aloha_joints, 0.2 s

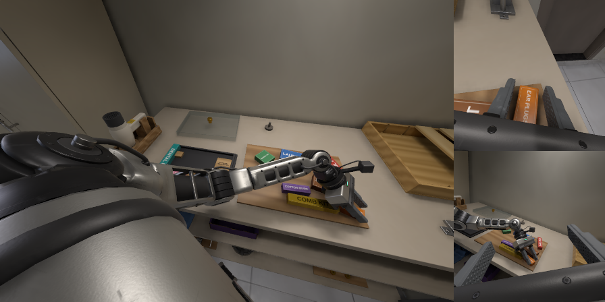R joints -4 27 62 137 -60 90 -51, 283 -287 330, 60 80 -7, 74 -52 43, 110. L joints 39 3 -39 69 -112 61 -54, 513 -107 37, 13 -82 -56, -99 -15 0, 42. Torso joints 376. Base. Head 42 44. Camera 101 55 473, 54 48 -69, 67 -74 0
[0.673, 0.044, -0.682, 1.211, -1.959, 1.068, -0.935, 0.38, -0.072, 0.474, 1.089, 2.383, -1.055, 1.570, -0.892, 1.00, 0.376, 0.000, 0.000, 0.000, 0.732, 0.767]

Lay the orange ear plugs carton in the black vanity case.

[0.671, 0.046, -0.682, 1.215, -1.960, 1.069, -0.933, 0.23, -0.072, 0.474, 1.089, 2.383, -1.055, 1.570, -0.892, 1.00, 0.376, 0.000, 0.000, 0.000, 0.730, 0.767]
